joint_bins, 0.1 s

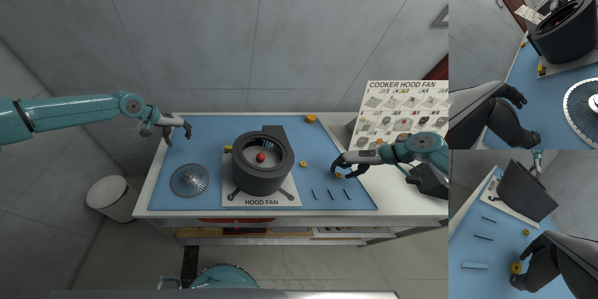R joints 40 69 -38 75 109 -64 -70, 473 -454 835, 0 0 -100, 54 84 0, 20, tips 15 22 124, 15 72 125, 6 44 74. L joints 101 43 -109 84 104 -37 -17, 587 183 903, 0 0 -100, -63 78 0, 60, tips 15 -9 124, 24 -84 125, 7 -84 125. Torso joints 280. Base. Head 0 49. Camera 157 0 1332, 66 0 -75, 0 -100 0

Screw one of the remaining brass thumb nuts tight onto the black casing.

127 127 128 126 128 129 127 45 128 130 128 128 126 128 128 128 128 128 128 128 128 128 128 128 158 128 128 128 128 128 128 128 128 128 128 128 128 128 128 128
